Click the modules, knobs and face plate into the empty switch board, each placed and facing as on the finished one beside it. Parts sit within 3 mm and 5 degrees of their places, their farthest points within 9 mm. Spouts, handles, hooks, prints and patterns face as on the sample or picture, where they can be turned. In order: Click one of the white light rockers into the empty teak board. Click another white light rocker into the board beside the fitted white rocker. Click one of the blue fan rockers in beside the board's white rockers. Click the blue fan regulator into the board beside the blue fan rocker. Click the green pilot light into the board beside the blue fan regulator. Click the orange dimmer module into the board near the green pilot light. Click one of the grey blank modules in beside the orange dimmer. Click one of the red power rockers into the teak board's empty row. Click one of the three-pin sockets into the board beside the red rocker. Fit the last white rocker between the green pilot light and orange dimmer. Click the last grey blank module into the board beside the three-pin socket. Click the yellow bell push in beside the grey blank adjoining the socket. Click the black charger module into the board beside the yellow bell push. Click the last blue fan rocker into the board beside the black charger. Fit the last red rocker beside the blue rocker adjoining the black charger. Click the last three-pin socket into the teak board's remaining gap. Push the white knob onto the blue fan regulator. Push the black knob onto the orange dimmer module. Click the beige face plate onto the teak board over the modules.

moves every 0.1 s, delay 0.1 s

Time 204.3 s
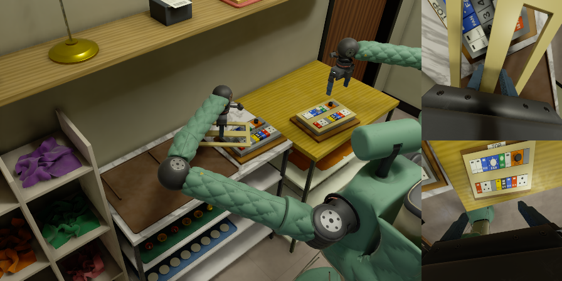C542 R642760631500600500581500559110e766728620 L510798597500600500503500400036e465741477

L555500523500471499500e518488546
L554500523501471500500e520488546
L547501520501475500500e519491540
L541503516500479499500e518494536
L526505510500487499500
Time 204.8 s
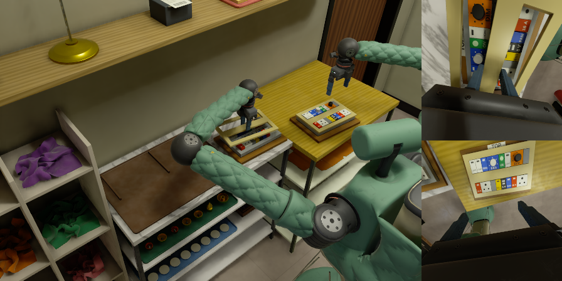C542 R643760631500600500581500559110e766728620 L535799609500600500548500412036e474733498

L515506506501493500500
L506504502
hold
hold
hold
hold
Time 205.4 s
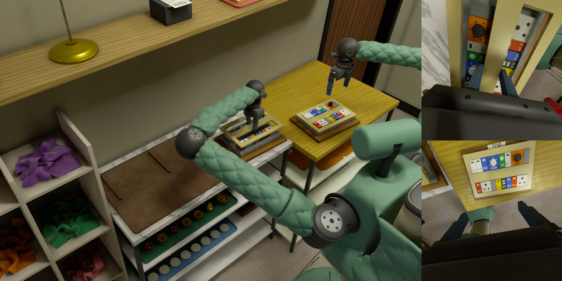C542 R642760631500600500581500559110e766728620 L543802612500600500559500419036e477732505

hold
L498498498
hold
hold
hold
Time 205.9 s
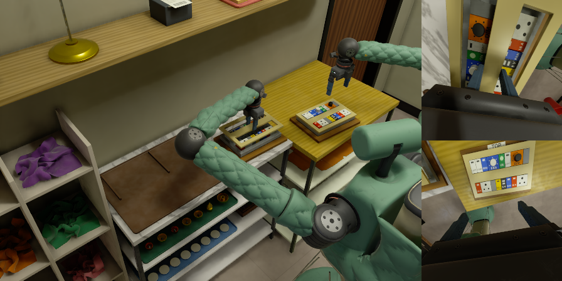C542 R643760631500600500581500559110e766728620 L543801612500600500558500419036e477732504

L501499498499500500500
L501501498
L500505499
L499508499
L500509498
L500509498
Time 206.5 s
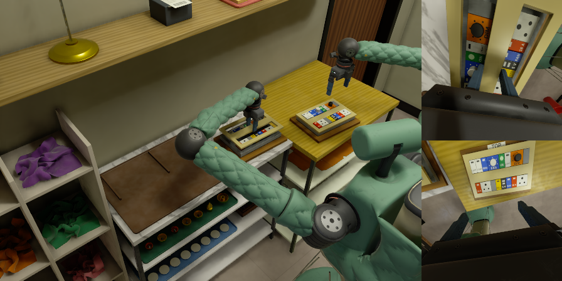C542 R643760631500600500581500559110e766728620 L543804612500600499558499419036e477734505

L500509498
L500508499
L500505499
L500502499
L500500498
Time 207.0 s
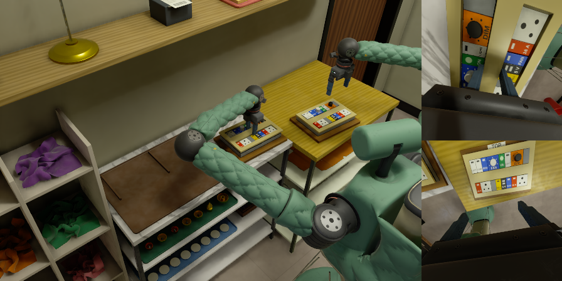C542 R643760631500600500581500559110e766728620 L543809612500600499558499419036e477736506

hold
hold
L500499499
L500499499500500500510
L500499499500500500508
hold
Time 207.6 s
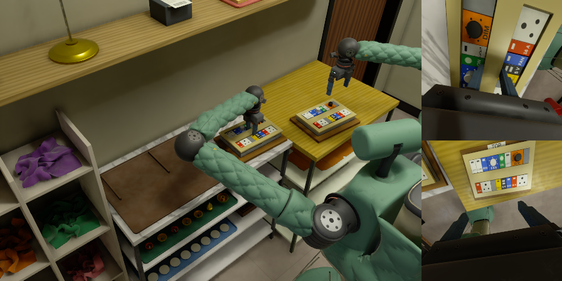C542 R643760631500600500581500559110e766728620 L543809612500600499558499419040e477736506

hold
hold
L500497498
L500494498
L500491499
L499491499
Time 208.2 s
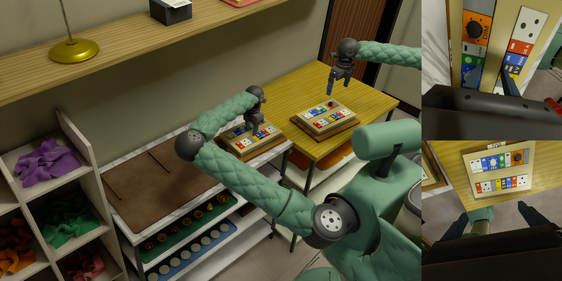C542 R643760631500600500581500559110e766728620 L543809612500600499558499419044e477736506

hold
hold
L500499499501500500468
hold
hold
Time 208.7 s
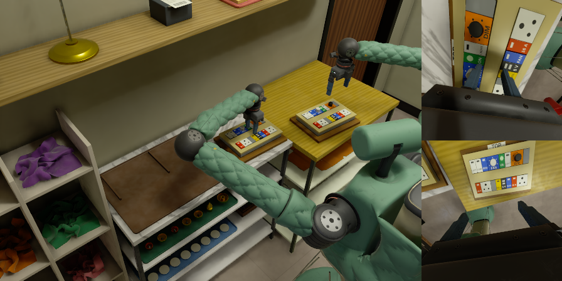C542 R643760631500600500581500559110e766728620 L543807612500600500558500419044e477735505

hold
L500499499
L500504499
L500510499e501506507
L500513498e501506507
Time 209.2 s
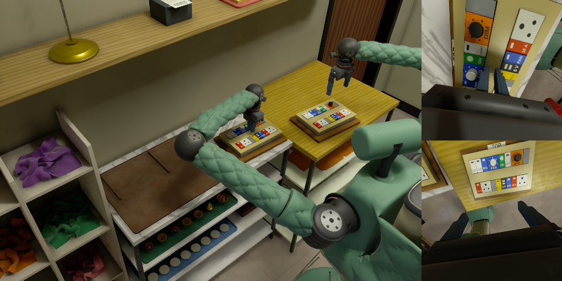C542 R643760631500600500581500559110e766728620 L543807612500600500558500419012e477736506

L500512498
L500514498
L500519498
L500522498
L500524498
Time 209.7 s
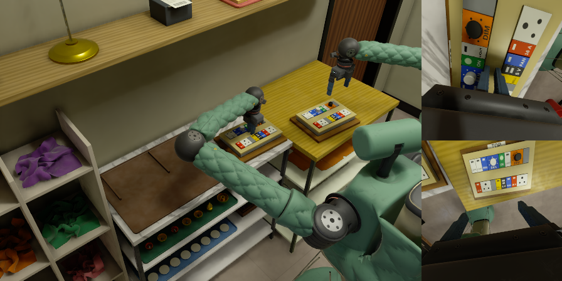C542 R643760630500600500581500559110e766727620 L543810612500600501558500419012e476737506

hold
R499499500 L499500500500500500500
hold
hold
R501496496
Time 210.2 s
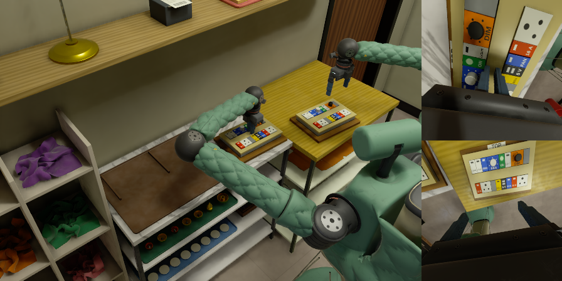C542 R642761631500600500581500559110e766728620 L543810613500600500558500419011e477737507

hold
L500499498
hold
L500496498
L500489498
L500479499500500500540
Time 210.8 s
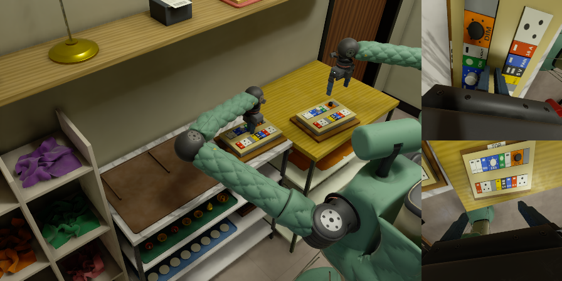C542 R643761631500600500581500559110e766728620 L543810613500600500558500419012e476737506

L500466499500500500540e505487501
L500454498500500500540e506481498
L501443495500500500540e507478496
L503443490500500500538e506479493
L505454480e502483488
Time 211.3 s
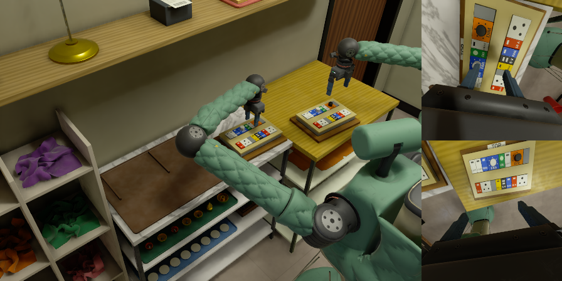C542 R643761631500600500581500559110e766727620 L543791612500600500558500419056e478728503

L507472473e498490486
L507487475e497496489
L505495481e497500493
L503499489
hold
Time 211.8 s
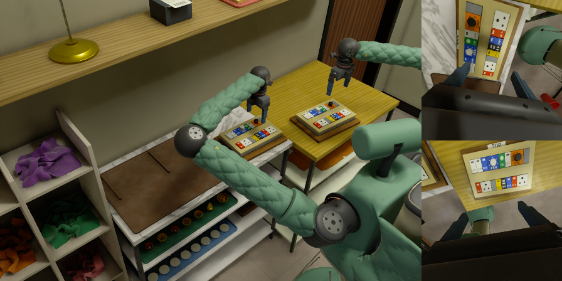C542 R643760630500600500581500559110e766727620 L546778602500600500558500419090e478721495

hold
hold
hold
hold
hold
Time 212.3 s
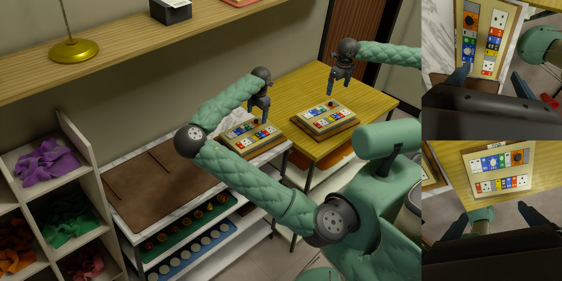C542 R643761631500600500581500559110e766727620 L547778601500600500558500419090e478721495

hold
hold
hold
hold
hold
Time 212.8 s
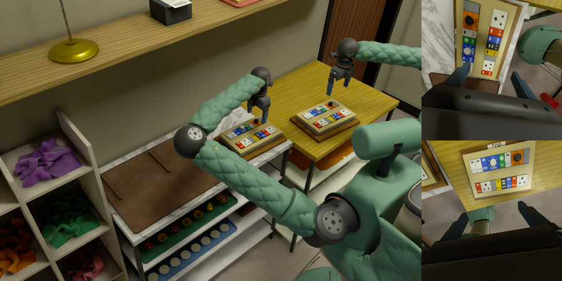C542 R643761631500600500581500559110e766727620 L547778601500600500558500419090e478721495

done
